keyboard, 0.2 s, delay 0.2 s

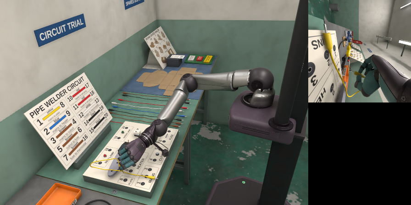R -188 707 723, -84 50 -20, -1 -38 -93, 0, tips 18 34 107, 19 55 109, 7 44 66, -10 42 59, -21 41 53. Base. Camera 1591, -3 50 87, 100 7 0

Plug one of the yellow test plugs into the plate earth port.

> a1 f7 s5 i7 middle 0 0 -1 ring 0 0 -1
